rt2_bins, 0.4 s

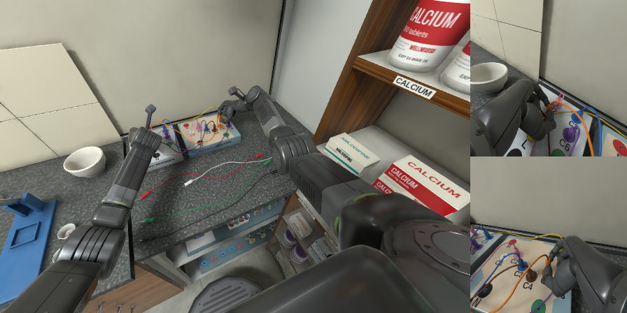R 715 -215 73, 3 59 -81, 100 -1 3, 1, tips 17 36 106, 19 59 108, 6 45 62, -10 43 56, -22 42 51. L 726 86 73, 61 -34 -71, -54 -84 -6, 3, tips 17 -33 107, 18 -57 109, 6 -45 63, -10 -43 56, -22 -41 51. Base. Camera 68 -31 571, 62 -25 -74, -37 -93 0

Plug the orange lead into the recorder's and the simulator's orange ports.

0 126 129 129 128 128 128 255 128 128 128 128 128 128 128 128 128 128 128 128 128 128 128 128 128 128 128 128 128 255 128 128 128 128 128 128 128 128 128 128 128 128 128 128 128 128 128 128
